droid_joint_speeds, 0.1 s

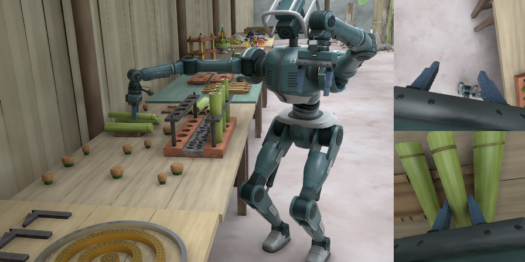R joints 91 67 -95 49 -90 83 37, 479 -630 818, 5 -6 -100, 81 59 0, 31. L joints 124 38 -109 48 -73 99 10, 585 378 1074, 18 -1 -98, 3 -100 2, 77. Torso joints 264. Base. Camera 1745 952 1350, -70 -65 -30, -67 74 -5

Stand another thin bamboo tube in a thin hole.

[0.26, 0.31, 0.11, 0.69, -0.29, -0.07, -0.22, 1.00, 0.00, 0.00, 0.00, 0.00, 0.00, 0.00, 0.00, 0.30, 0.000, 0.000, 0.000, 0.00]
